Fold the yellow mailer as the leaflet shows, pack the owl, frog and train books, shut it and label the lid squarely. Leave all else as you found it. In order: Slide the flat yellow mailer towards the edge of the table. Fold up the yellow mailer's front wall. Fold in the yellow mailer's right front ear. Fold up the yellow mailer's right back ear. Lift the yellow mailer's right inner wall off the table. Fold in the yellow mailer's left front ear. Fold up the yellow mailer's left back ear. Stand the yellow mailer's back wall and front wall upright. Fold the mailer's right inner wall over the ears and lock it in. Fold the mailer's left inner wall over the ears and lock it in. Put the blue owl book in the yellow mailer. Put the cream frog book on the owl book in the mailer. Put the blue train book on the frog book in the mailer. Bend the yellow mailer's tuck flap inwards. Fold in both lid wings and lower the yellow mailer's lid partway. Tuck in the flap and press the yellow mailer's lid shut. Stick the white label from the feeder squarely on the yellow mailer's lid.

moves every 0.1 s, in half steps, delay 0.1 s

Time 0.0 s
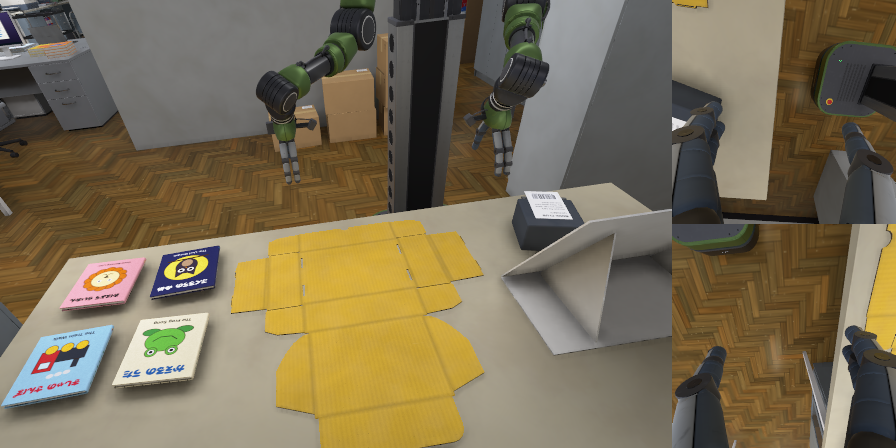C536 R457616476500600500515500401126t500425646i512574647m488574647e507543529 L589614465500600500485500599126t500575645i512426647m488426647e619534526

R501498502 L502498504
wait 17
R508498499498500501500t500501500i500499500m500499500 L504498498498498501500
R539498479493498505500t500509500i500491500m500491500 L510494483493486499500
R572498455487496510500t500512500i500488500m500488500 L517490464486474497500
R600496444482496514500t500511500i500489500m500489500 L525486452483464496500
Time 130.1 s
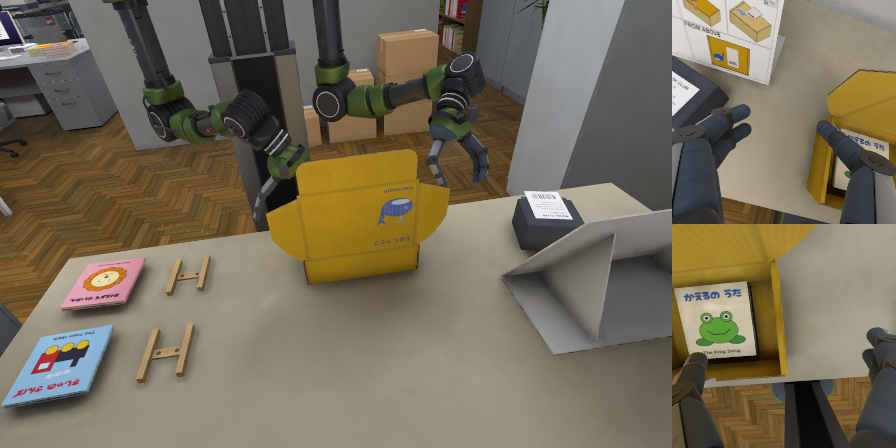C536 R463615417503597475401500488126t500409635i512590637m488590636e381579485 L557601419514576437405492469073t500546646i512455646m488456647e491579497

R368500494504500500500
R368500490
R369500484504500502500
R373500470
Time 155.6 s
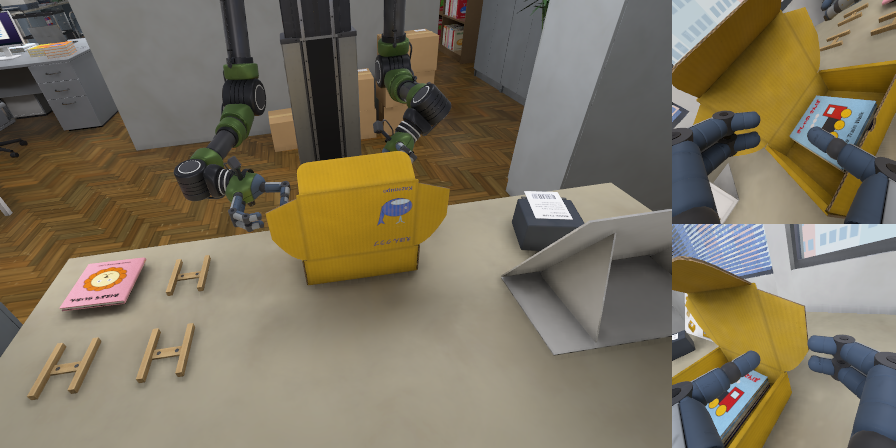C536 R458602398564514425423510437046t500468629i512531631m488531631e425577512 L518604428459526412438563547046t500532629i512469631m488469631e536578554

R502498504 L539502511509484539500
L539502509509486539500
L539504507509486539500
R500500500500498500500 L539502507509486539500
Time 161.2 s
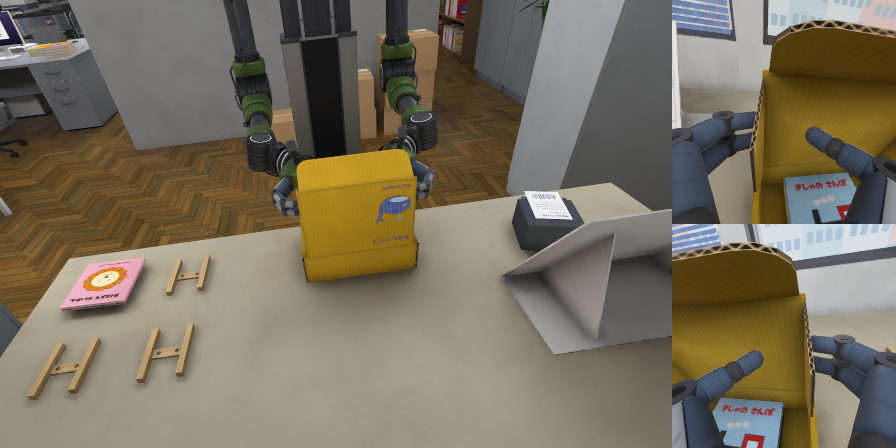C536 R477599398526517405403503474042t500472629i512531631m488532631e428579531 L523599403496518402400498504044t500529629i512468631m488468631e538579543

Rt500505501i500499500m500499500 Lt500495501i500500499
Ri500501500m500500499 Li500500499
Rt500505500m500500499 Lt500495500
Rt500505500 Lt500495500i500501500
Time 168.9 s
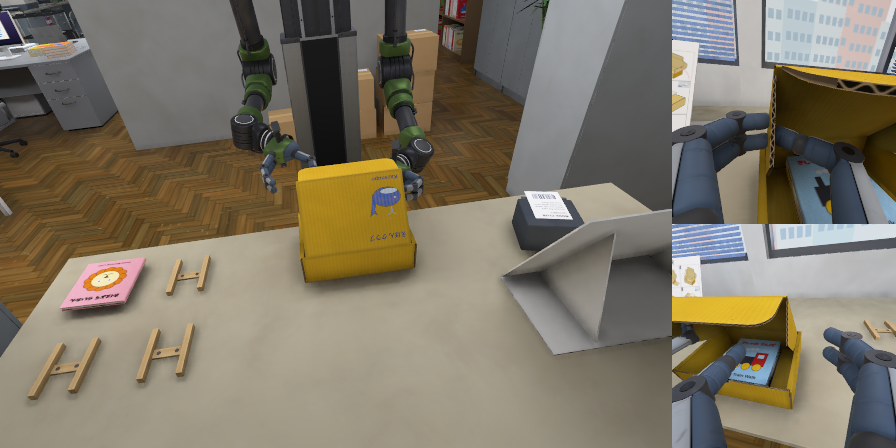C536 R463602436534529411407498463086t500448645i512551647m488551647e430572564 L523610419494491401400502506000t500496625i512479630m488479630e538578551

R481468524536482520500
R483468526536482520500
R483470524536482520500
R487470521536482520500
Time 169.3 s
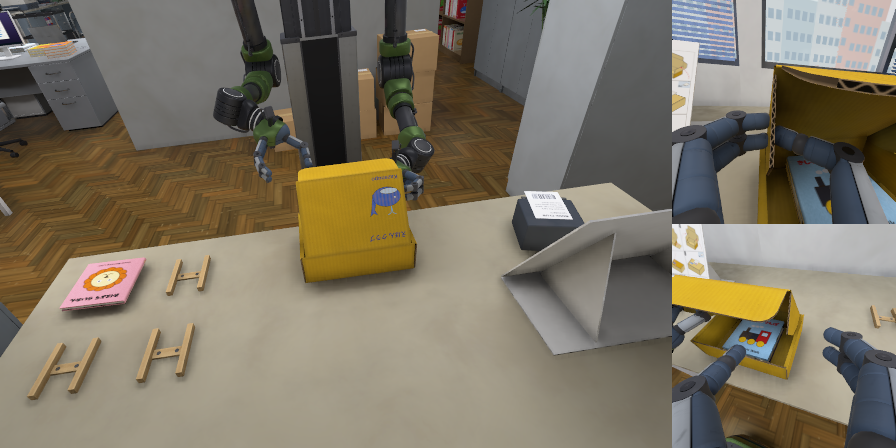C536 R460597441538553424412496453086t500448645i512551647m488551647e432574559 L523610419494491401400502506000t500496625i512479630m488479630e538578551

R499470512536482520500
R523468495536484518500
R551470474537488514500
R578470455535490512500
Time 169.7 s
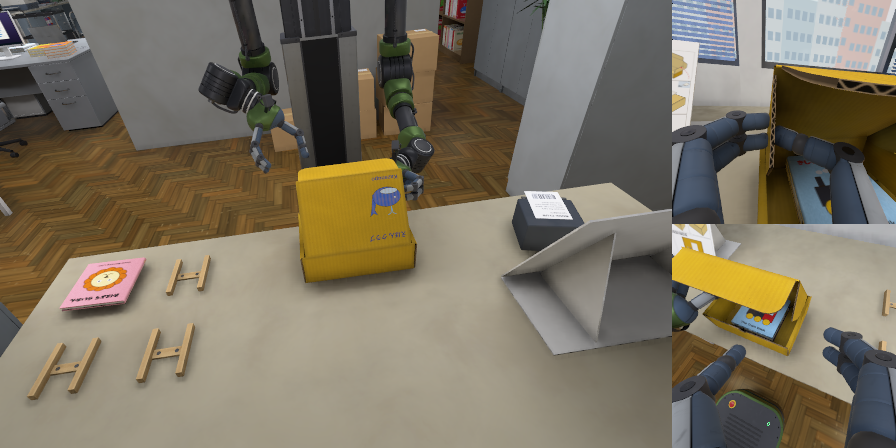C536 R461593443538570440417496444086t500448645i512551647m488551647e430577549 L523610419494491401400502506000t500496625i512479630m488479630e538578551

R595474443533492510500
R602476438531490508500
R602482440527488507500
R595494447518476504500
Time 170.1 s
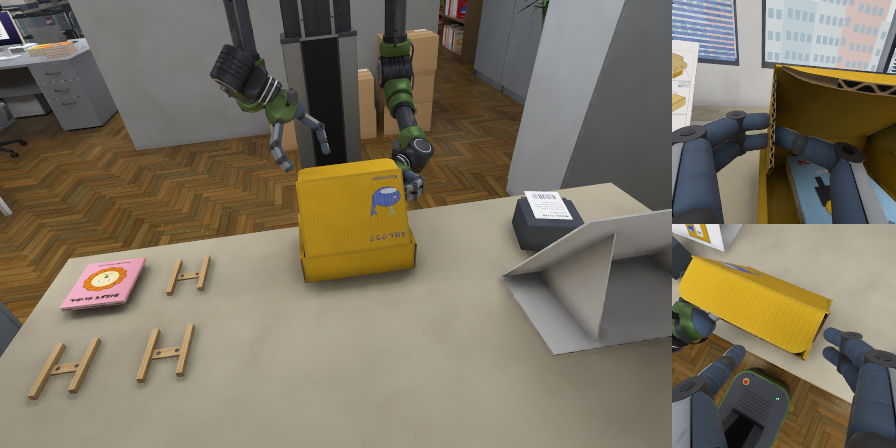C536 R479588432535585461421504438086t500448645i512551647m488551647e431578516 L523610419494491401400502506000t500496625i512479630m488479630e538578552

R586506456510466503500
R572518466504462500500
R560524473502464500500
R540534483500476498500 Lt500496497
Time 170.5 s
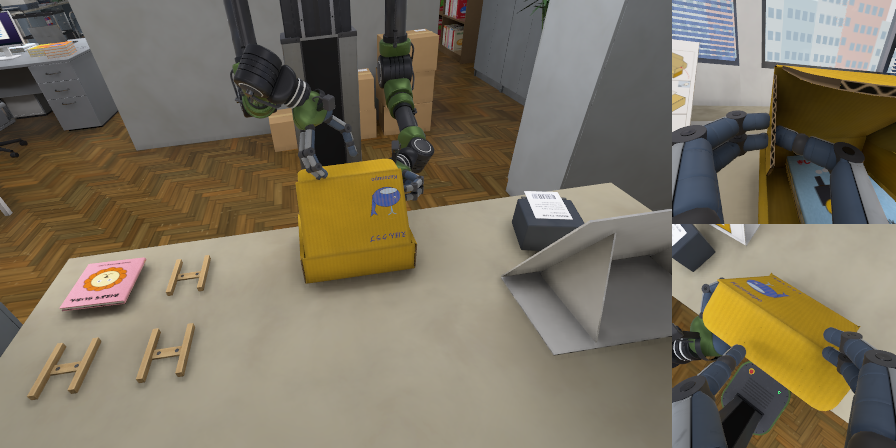C536 R493589424539588474434506425086t500448645i512551647m488552646e438574501 L523610419494492401400502506000t500496626i512479630m488479630e538578551

R523540493m500497501
R510536499
R504526500502496496500m500492502
Rm500491502
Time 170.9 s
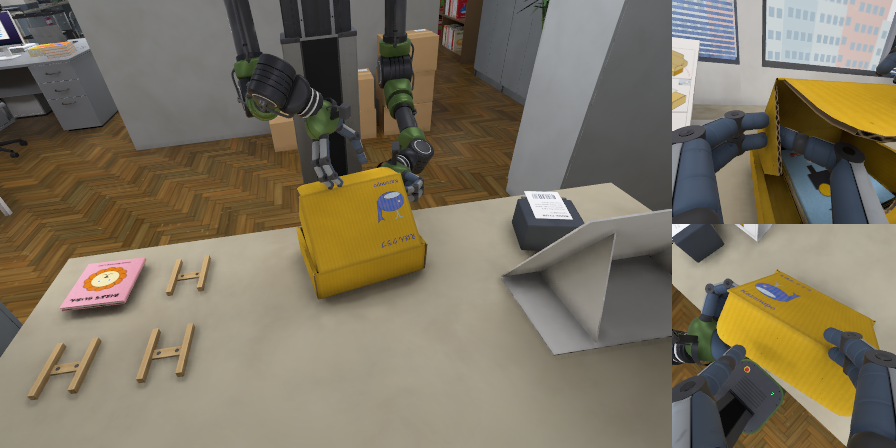C536 R497593423539589475440505420088t500448645i512551647m488557645e439573499 L523611419494492401400502506002t500497626i512478631m488477630e538578551

Rm500490503
Rm500489503
R502510500503496494500m500488503
R503502494495490493500m500488503
R502496484485484494500m500487503
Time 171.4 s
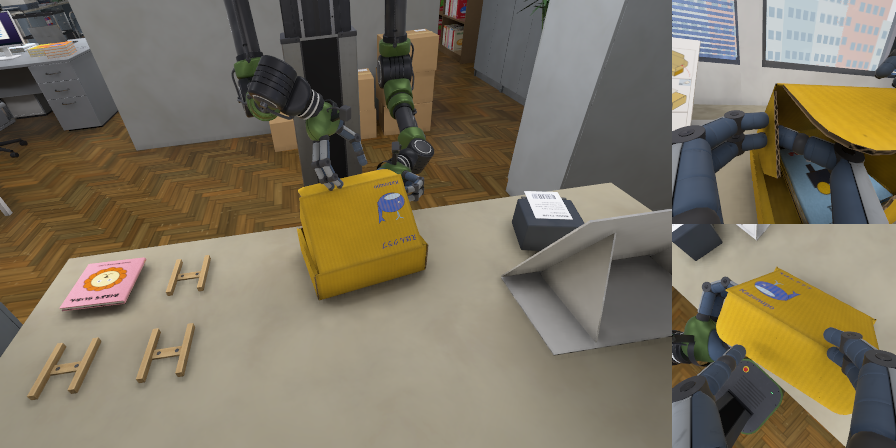C536 R497593422539589475440504420087t500448645i512551647m488554646e439573499 L523611419494492401400502506002t500497626i512477631m488477630e538578551

R499498474479478491500
R498502470479478491500
R495504477487484492500m500503499
Rm500507499
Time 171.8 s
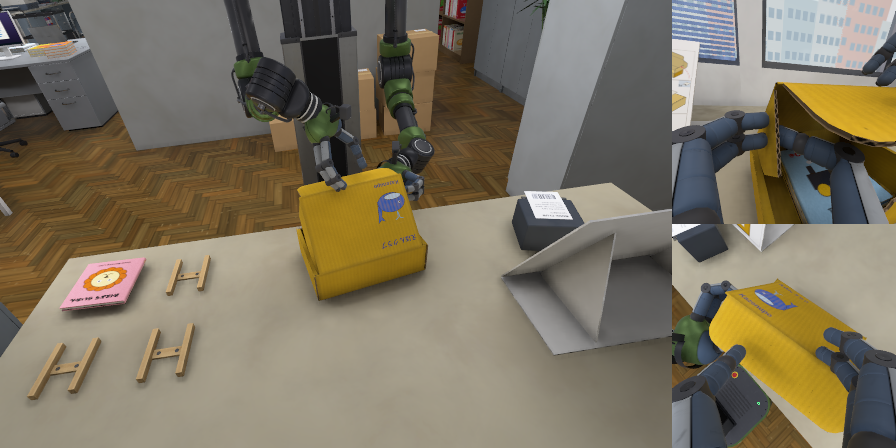C536 R498593417546584470450496413081t500448645i512551647m488543648e439573497 L523610419494492401400502506002t500497626i512478631m488477630e538578552

Rm500507498
Rm500505499 Li500506497
hold
Lt500496497i500505498m500505499
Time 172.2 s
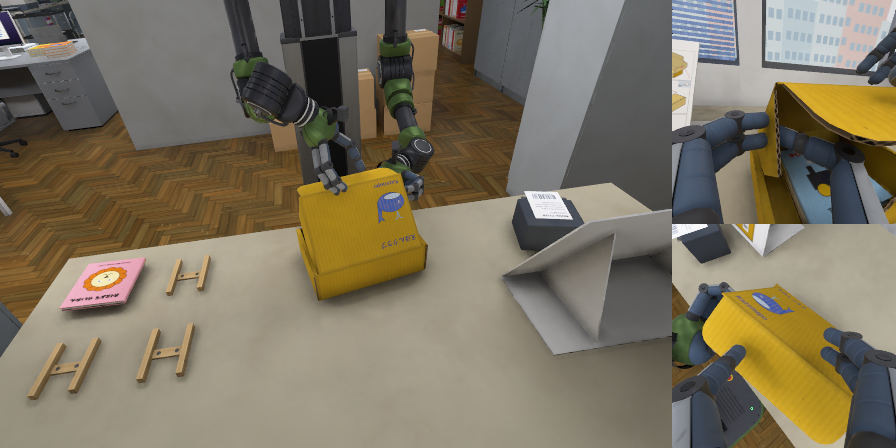C536 R497593417547583470452495412085t500448645i512551647m488550647e439573497 L523610419494491401400502506002t500497626i512478631m488477630e538578552

R498506504m500501500 Lt500499499i500501500m500502500
R498512504 Lt500501500i500499500m500499500
R495516505502498498500 L499500510t500502500i500498500m500498500
R496516504504498498500 L500500518t500503500i500496500m500496500
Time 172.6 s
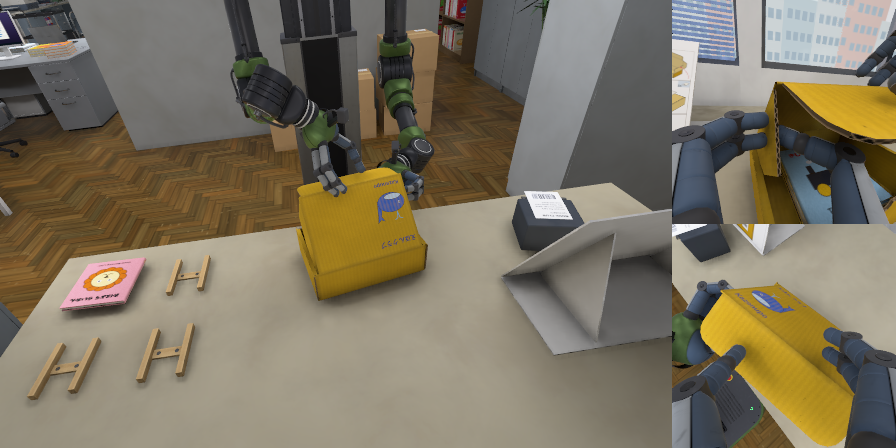C536 R497595417548583470452496412085t500448645i512551647m488550647e438573498 L523610419493491401400502506005t500498627i512477631m488476630e538578552

R496512504 L502500530506496501500t500505500i500495500m500495500
L503498541512492501500t500522502i500489504m500488507
L504498555520484502500t500537503i500482515m500485515
L507496563528478505500t500540512i500478514m500480514
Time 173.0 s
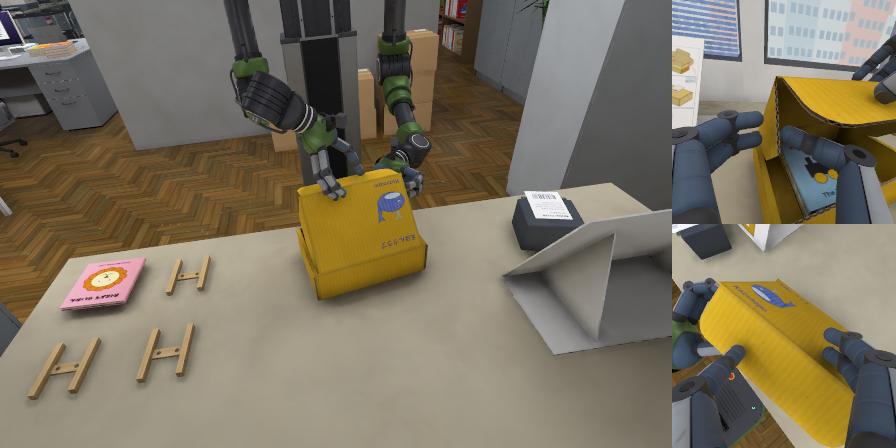C536 R497597417548583472453497412086t500448645i512551647m488551647e438573498 L523610426498498400400501502035t500517629i512466637m488465637e537577560

L513496564534474506500t500524511i500485510m500488509
L525496557534474506500t500509508i500496503m500493503
L554498539533474510500t500502504i500503501m500500501
L582502518533476512500i500506499m500503501
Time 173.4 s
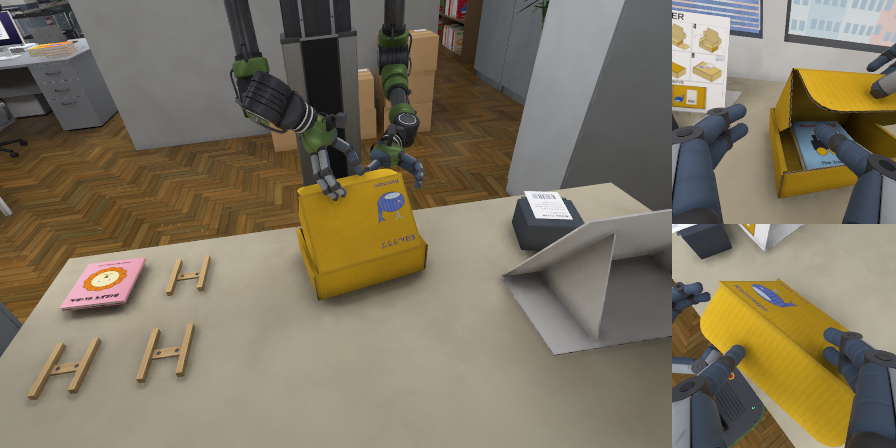C536 R497597417548583472453497412086t500448645i512551647m488551647e438573497 L527610435512517402401499488072t500541640i512452646m488452646e539574572

L597506493534480516500i500506496m500506498
L598510473536484516500m500506496
L581512449538490517500
L563514429541496515500
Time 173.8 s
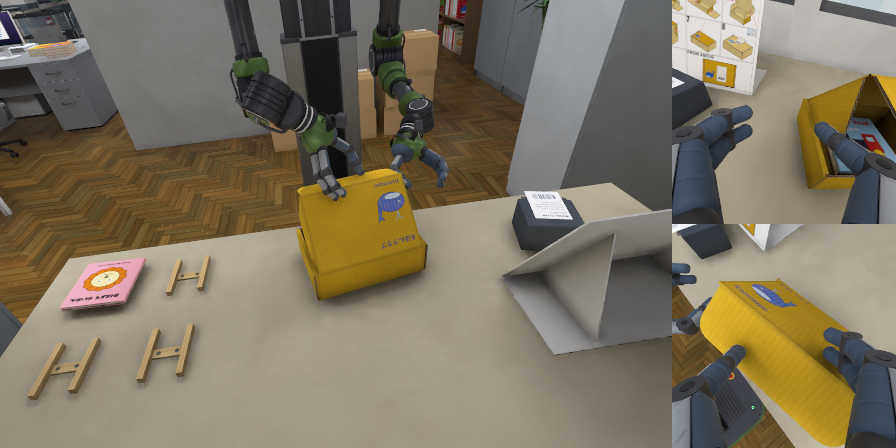C536 R497597417548583472453497412086t500448645i512551647m488551647e438573497 L545612432520541411403493475066t500542641i512459643m488459643e532575569

Rm500499500 L545514413543504515500
L534514401543508515500
L526512396543510515500
L520510396540510517500
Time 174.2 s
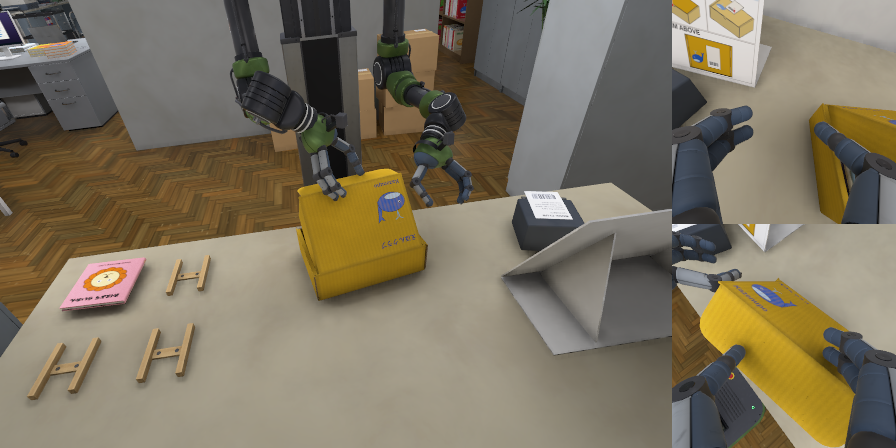C536 R497597417548583472453497412086t500448645i512551647m488551647e438573497 L552615417513561422403490476066t500542641i512459643m488459642e536578551

Rt500501501 L508510396540508517500
L492510396541508515500
L459510403539506513500
Rt500501500 L430508413535504512500
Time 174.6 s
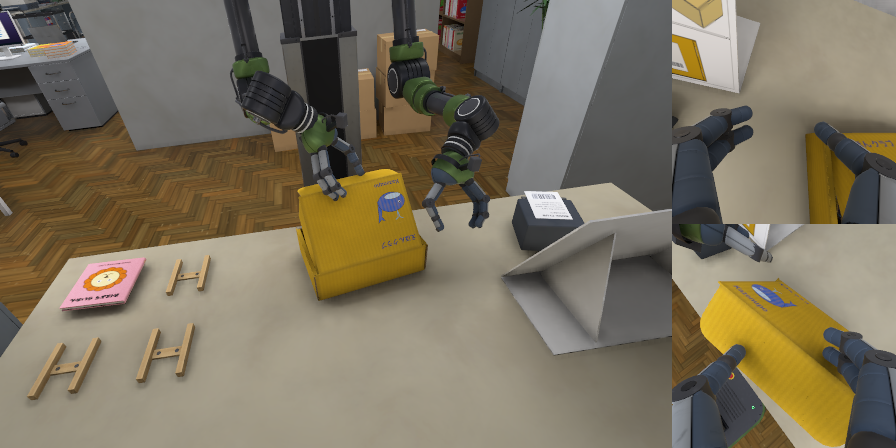C536 R497597417548583472453497412086t500448646i512551647m488551647e438573498 L551619396501582442403486479066t500542641i512459643m488459642e545575516

L406506424531502512500
Rt500502500i500498500m500497500 L400504430527500509500
Rt500506500i500495500m500494500 L397506435525500509500
Rt500508500i500493500m500493500 L400508444523500507500
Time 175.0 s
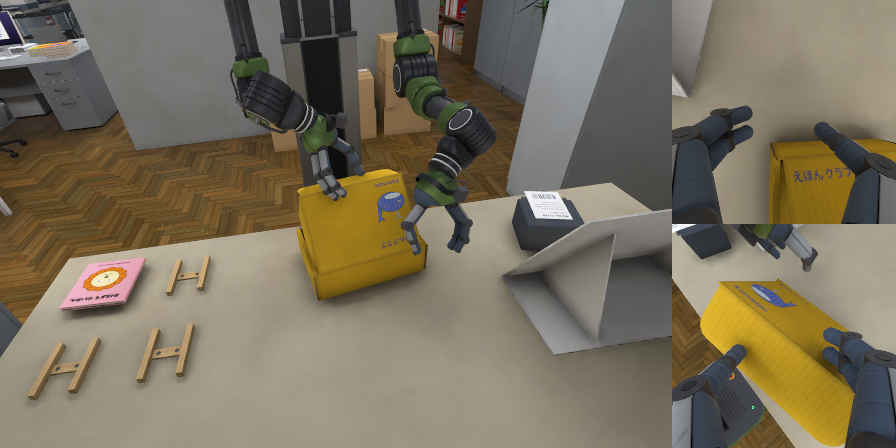C536 R497597417548583472453497412083t500449646i512549647m488550646e438573498 L534621383495591459404484476066t500542641i512459643m488459642e544567496

Rt500505500i500496500m500495500 L413510468515500506500
Rt500504500i500496500m500493500 L428512494510500503500
L442516515
Rt500501500 L451516522
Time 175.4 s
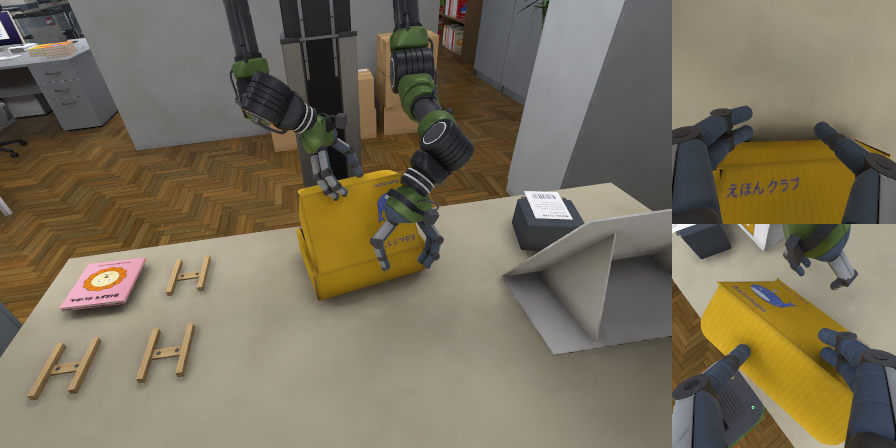C536 R496597417548583472453497412075t500454646i512544647m488548646e438573498 L520623379493594466405484475066t500542641i512459643m488459642e539562489

Rm500495500 L457516525
Rt500499500i500501500m500496500 L459514523
L472510517
hold
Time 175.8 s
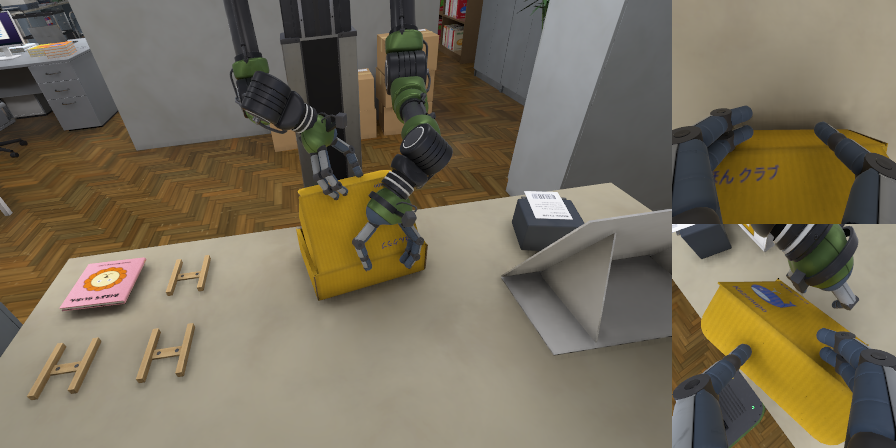C536 R496597417548583472453497412074t500454646i512544647m488548646e438573498 L513626383493594466405484475066t500542641i512459643m488459642e537564492

Rt500499500m500497500
hold
Rt500499500
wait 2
R503508506491498505500
R507518511484496512500
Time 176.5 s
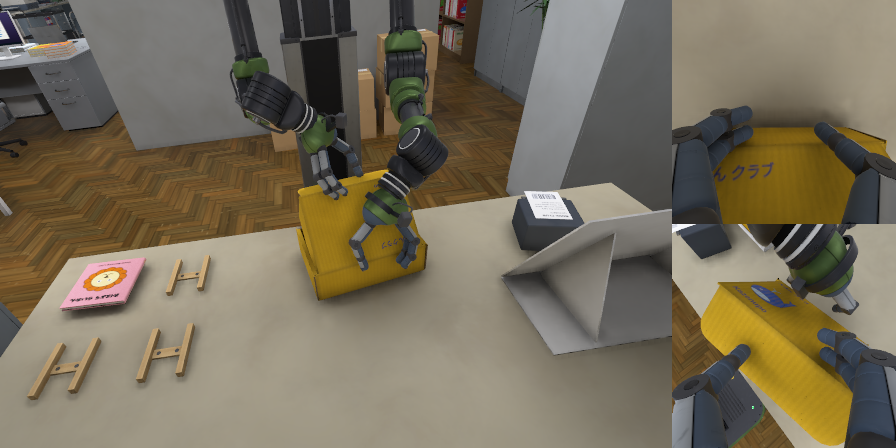C536 R496597417548583471453497412075t500453646i512544647m488547646e438573498 L512627383493594466405484475066t500542641i512459643m488459642e536565492

R509526511482496516500
R509530507486496518500
R505534505486496518500t500499500
R506538503488498519500t500500499
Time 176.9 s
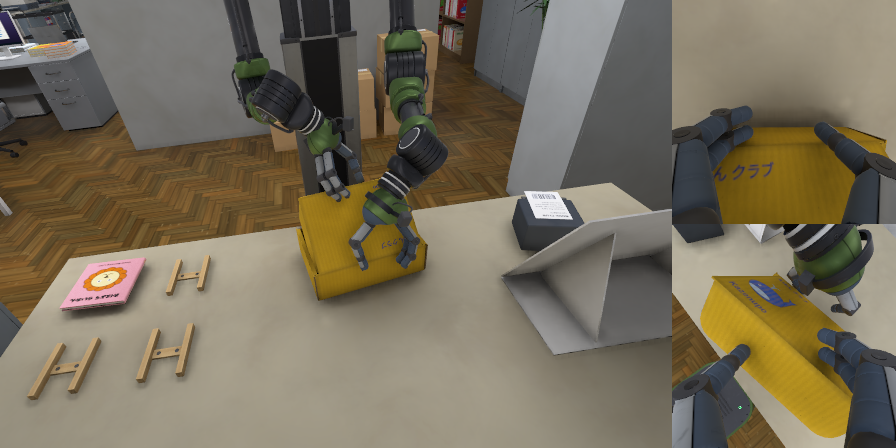C536 R498601418541584464456484412074t500453646i512544647m488545646e439574502 L512626383493594466405484475066t500542641i512459643m488459642e536564492

R504542500490498515500t500496500i500506500m500505500
R504540496493498511500t500497500i500505500m500504500
R505536495493498505500t500495500i500506500m500505500
R505530493496498504500t500496500m500503500 L500498502
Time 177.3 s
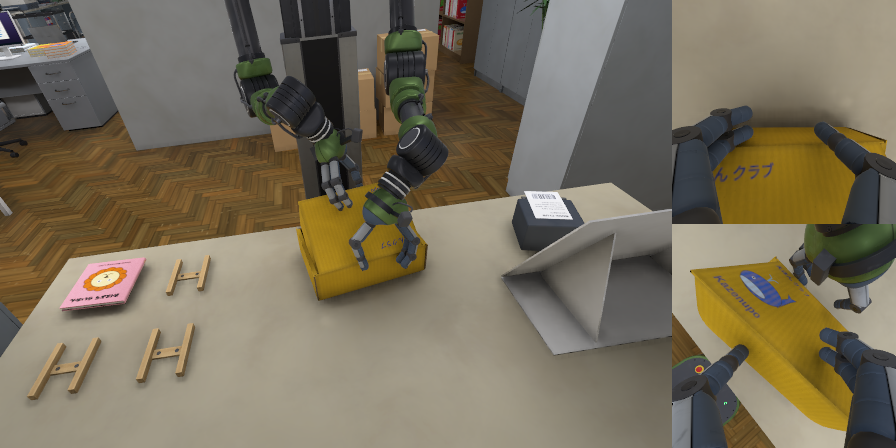C536 R498608418534585461459476412080t500451645i512548647m488548646e440574503 L512626383493594466405484475066t500542641i512459643m488459642e536564492

R505528495496500502500t500497500i500502500
R502526496496500502500
R502526502496502502500
R499524506494502501500t500501501 Lm500500501
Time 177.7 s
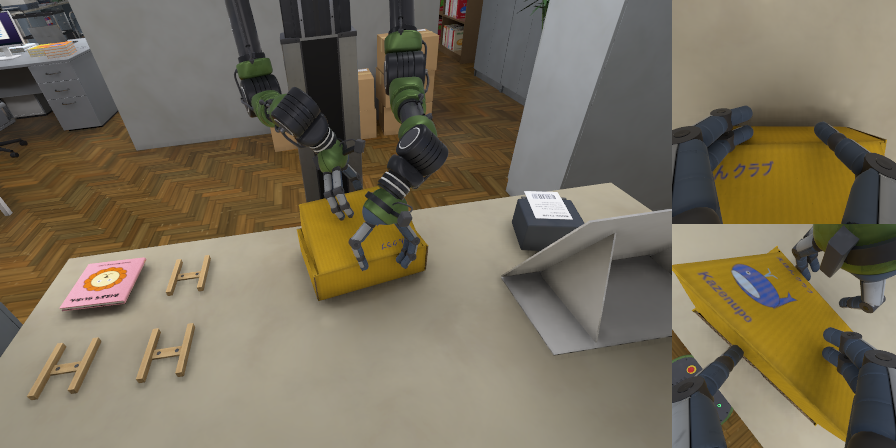C536 R498614417533585459461473412088t500445645i512551647m488551646e440575504 L512626383493594466405484475066t500542641i512459643m488459642e536564492

R499522512t500502501
R496520516498500500500t500503501
R496514514
Rt500504501
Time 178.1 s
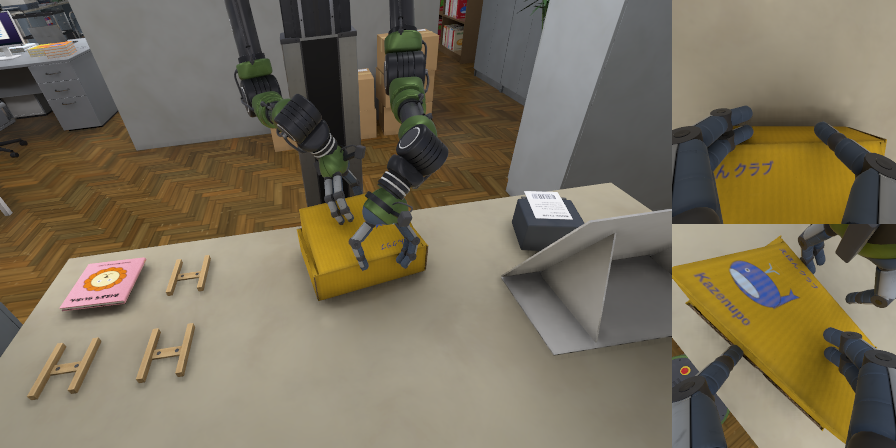C536 R498617419533584457461471413089t500446646i512551647m488554646e439575507 L512626383493594466405484475066t500542641i512459643m488459643e536564492

Rt500503500m500496501
Rt500503500m500494501 Lm500499499
hold
R498502504504502498500m500493501
R497502508513502493500m500492501
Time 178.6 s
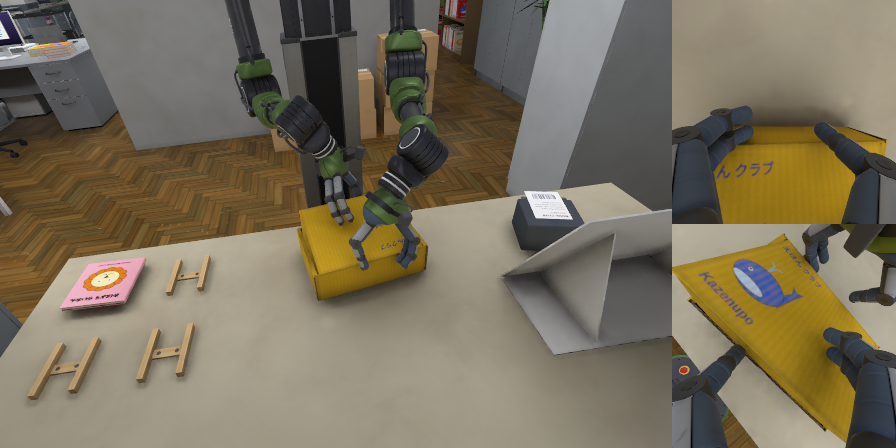C536 R498618420533584457462470413088t500448646i512551647m488555646e439576507 L512626383493594466405484475066t500542641i512459643m488459643e536564492

R498504514521502490500m500491502
R496508520523502489500
R493512525521502490500t500499500m500489501
R493516525517502492500
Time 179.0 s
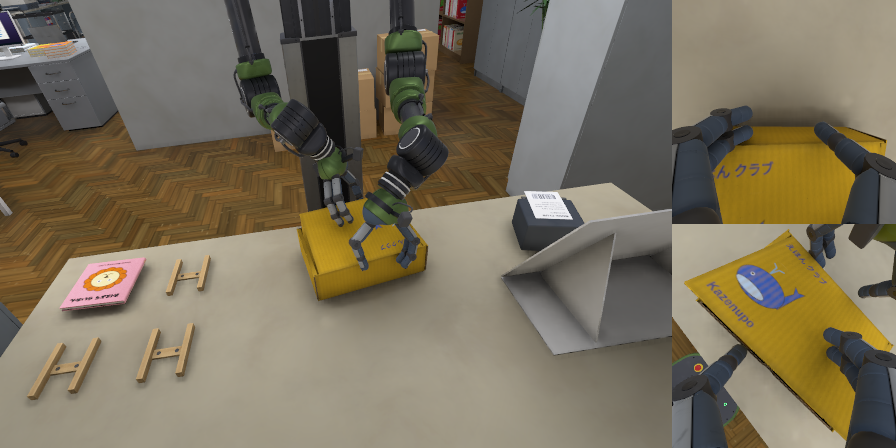C536 R498619421536586464460479411086t500449646i512551647m488555647e438575505 L512626383493594466405484475066t500542641i512459643m488459642e536564492

R493516523515502494500m500490500
R494516519511502495500m500491500 Lm500500501
R494516515508500497500m500493500
R497516512m500495500
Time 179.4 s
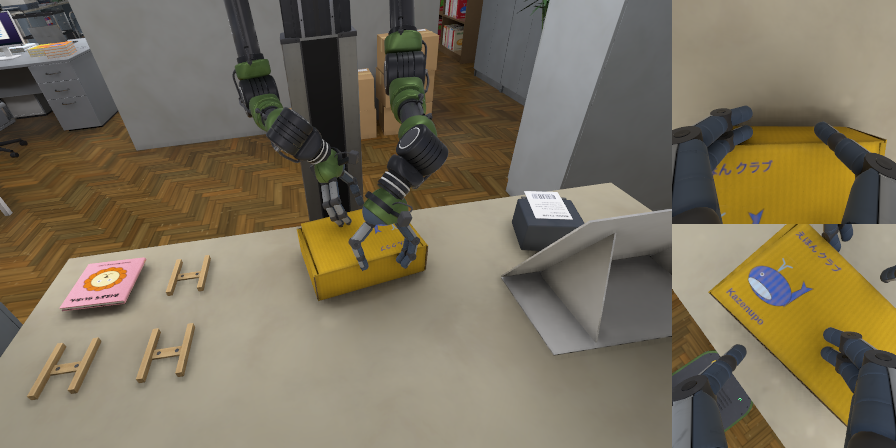C536 R497622425539588472459489410084t500448646i512551647m488548647e437575506 L512626383493594466405484475066t500542641i512459643m488459643e536564492

R497514510504500498500
R499512508m500497500
Rm500498500
R500506504m500499500
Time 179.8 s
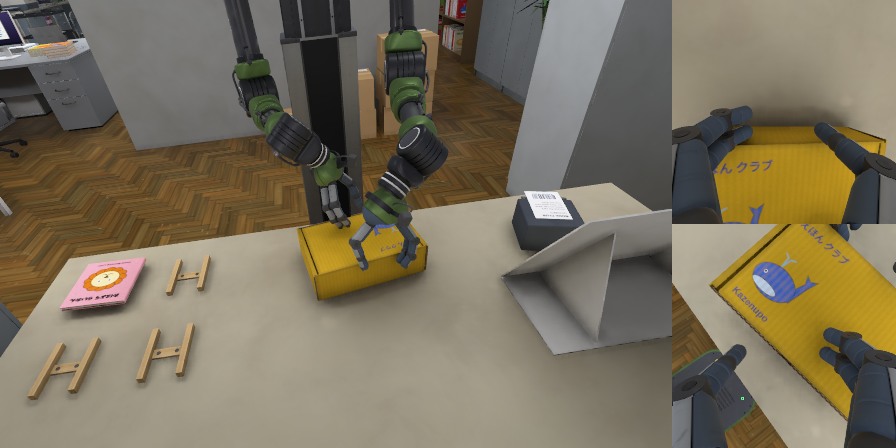C536 R497624426539588473459490409083t500448646i512551647m488547647e437576507 L512626383493594466405484475066t500542641i512459643m488459643e536564492

Rm500499500
Lm500501499
Rm500500501
hold
Rm500501501 Lm500499500
Rm500502500 Lt500505503i500496502m500495503
Lt500512506i500485505m500489505
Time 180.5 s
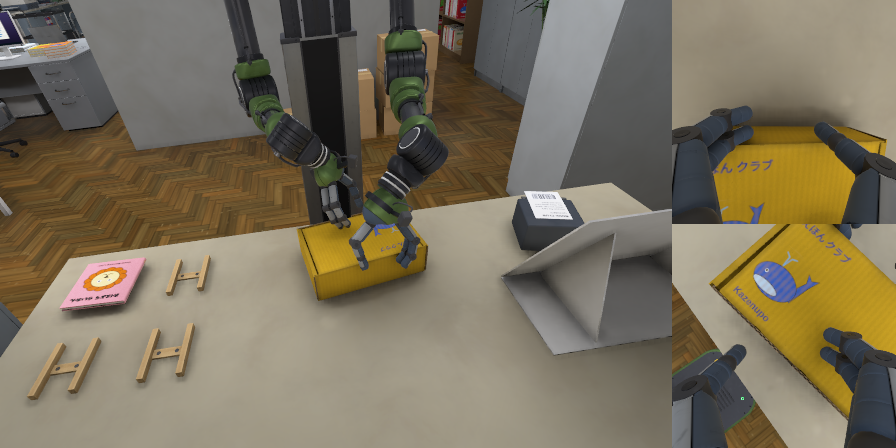C536 R497624427539588473459490409084t500448646i512551647m488548647e437576507 L512626383493594466405484475067t500543642i512458643m488458643e536564492

Rm500503500 Lt500526505i500474505m500474505
Lt500525503i500474502m500473502
Lt500521499i500485500m500482500
Rm500504501 Li500491498m500489498
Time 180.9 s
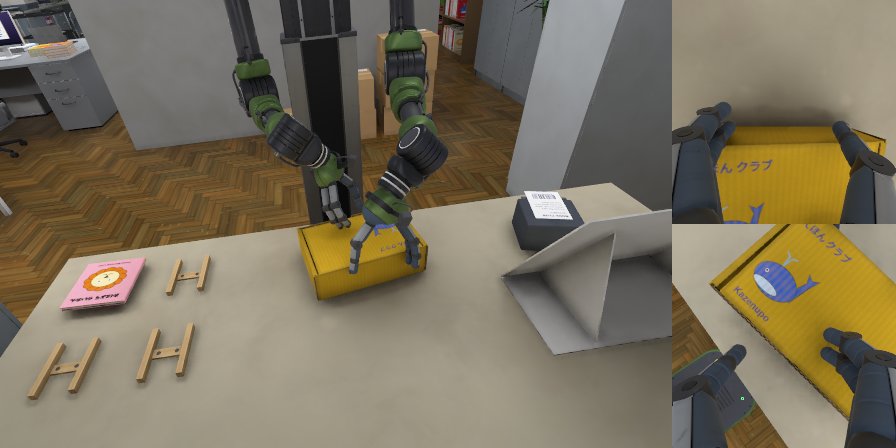C536 R497624427539588473459490409084t500448646i512551647m488548646e437576507 L512626383493594466404484475122t500570647i512430647m488432648e536564492

Li500496499m500492498
Rm500505501 Lm500492498
R498498502t500503500i500496500m500497500 L502494500t500496500i500504500m500501499
R498476502499500492500t500504500m500496500 L513466495t500488500i500513500m500511500
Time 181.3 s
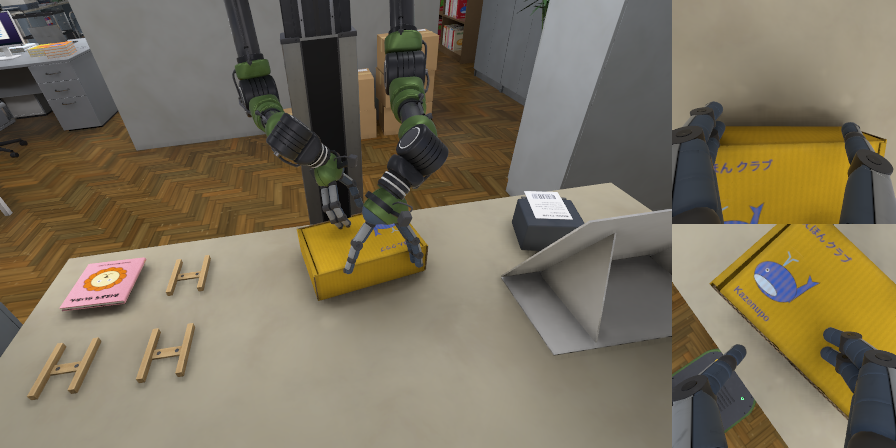C536 R497624427539588473459490409084t500449646i512551647m488549647e437576507 L512626383493594466404484475126t500575646i512426646m488425647e536564492

R496450498498500486500i500496500m500496500 L527432493498500500500m500512500
R491434487504508482500t500504500i500496500m500497500 L541410495496504498500t500489500i500511500m500511500
R485436474514516486500t500503500m500497500 L552410506495508493500t500489500i500511500m500511500
R482452464523522491500t500514498i500489499m500489499 L563432526492514485500t500489500i500512500m500511500
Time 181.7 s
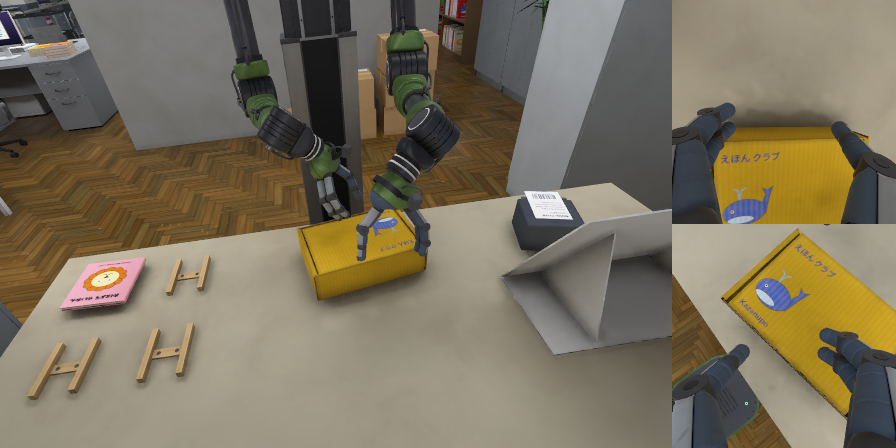C536 R495615424546585473455496411074t500453646i512545647m488545647e436576506 L519613382494593464404485478101t500560646i512442647m488441647e539565493

R479466455529524495500t500503500i500497500m500497500 L570460542487522476500t500489500i500512500m500511500
R479478453532526498500t500499500i500501500m500502500 L572484555483526472500t500490500i500512500m500511500
R479480453534528498500 L569494561483528470500t500489500i500512500m500511500
R477482453534528500500t500496500 L569498563483528470500t500489500i500512500m500511500
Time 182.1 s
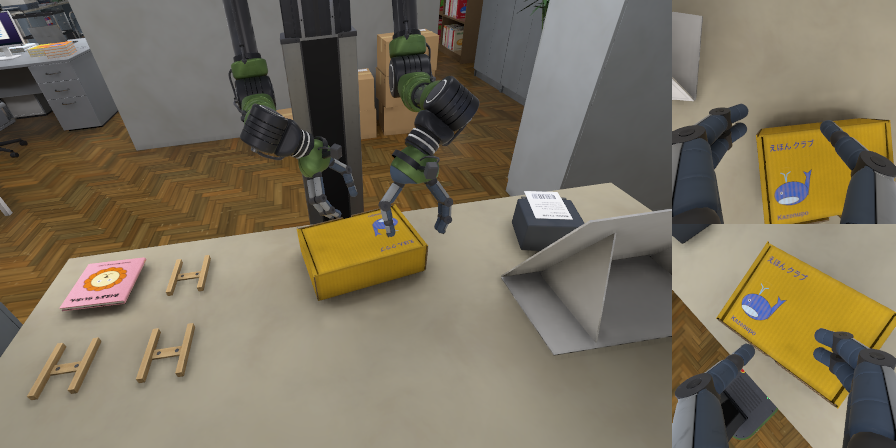C536 R492610416544588483441514420069t500456646i512543647m488543647e437572496 L532608390502590456400499493074t500547646i512457647m488454647e541570502

R477480453532526500500 L567500564483528470500t500489500i500512500m500512500
R477482453532526500500 L569500563483528472500t500489500i500512500m500512500
R477482453532528500500 L569500563483528472500t500488500i500512500m500512500
R477482453532528500500 L569500561483528470500t500487500i500512500m500512500
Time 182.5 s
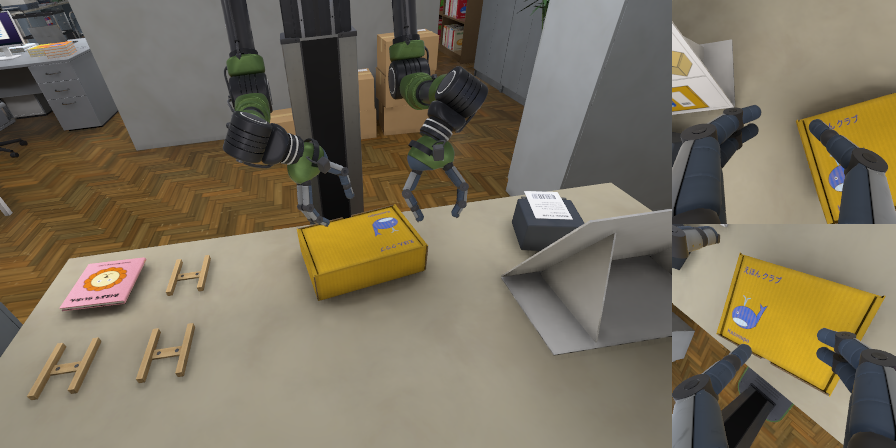C536 R487607408542590495429529436072t500455646i512544647m488544647e437567485 L544608401509583445402517510048t500534646i512470647m488467647e543574514

R477482453532528498500 L567502562481528470500t500489500i500505500m500511500
R475482453532528498500 L567502562481528470500i500505500m500506500
R475482453532528498500 L569502563483528470500t500498499i500502499m500501499
R475482453532526500500 L569500563483526470500t500495498i500506499m500504499
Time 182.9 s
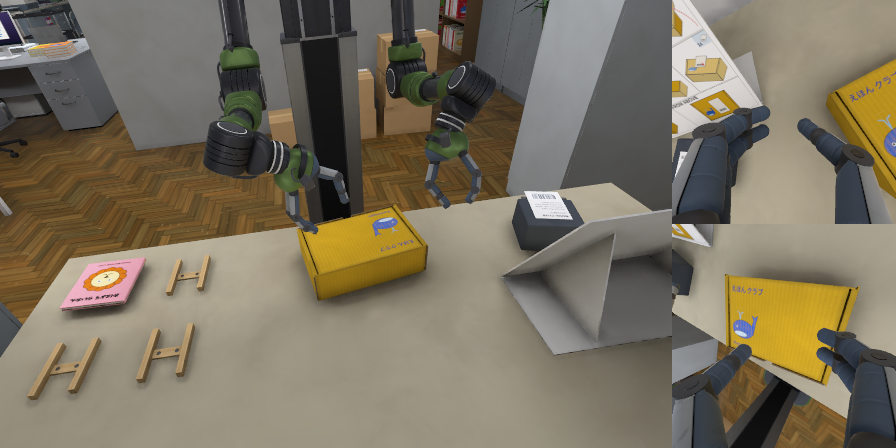C536 R483604399543590506420542457072t500455646i512544647m488544647e435561474 L557608412513574434410537524029t500523646i512477647m488477647e543577527

R479482455530524500500 L569500563483526470500t500499500i500501500m500502500
R485486470520518500500 L569500561481528472500
L569500561481528470500
L569500563481528470500
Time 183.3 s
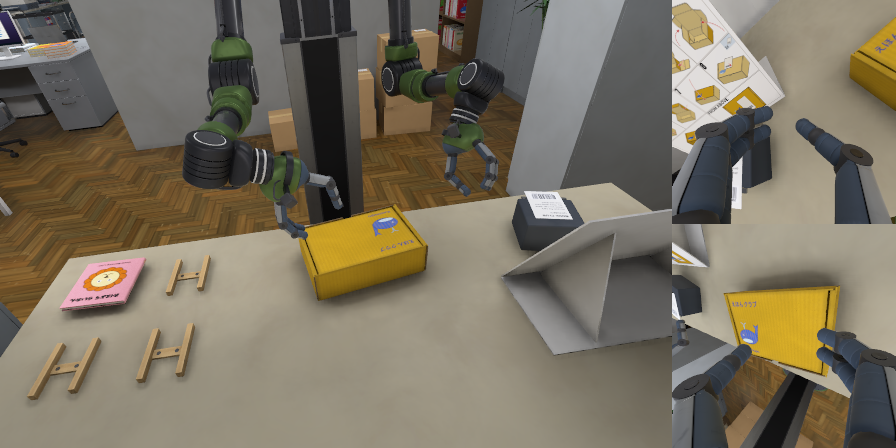C536 R480602393545588514416547473072t500455646i512544647m488544647e434555466 L570608423513563424424556533026t500522646i512479647m488478647e541579537

L569502565483528470500
R500500502500500500500 L569502563483528470500
R500500502 L569502561483528470500
L570500559481528470500
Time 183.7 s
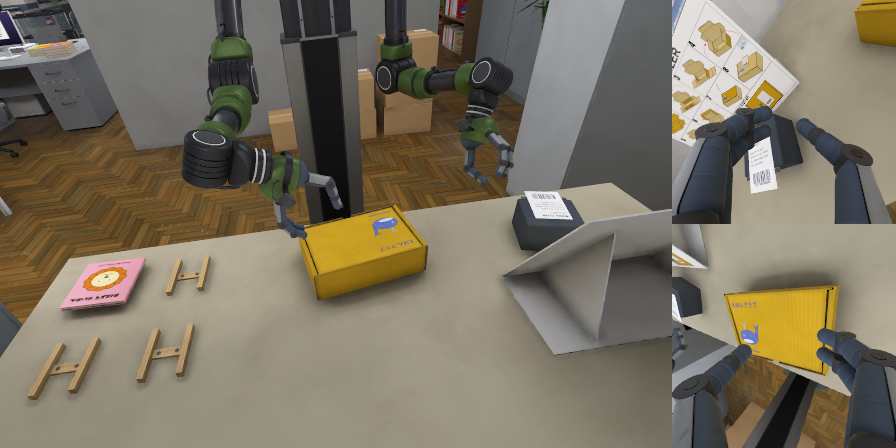C536 R481602393545588514416547473072t500455646i512544647m488544647e434555466 L582608434510552415442572538027t500522646i512479647m488478647e537579544

L571500561481526470500
L569500563481526470500
L569500563481528470500
L569502561483528470500
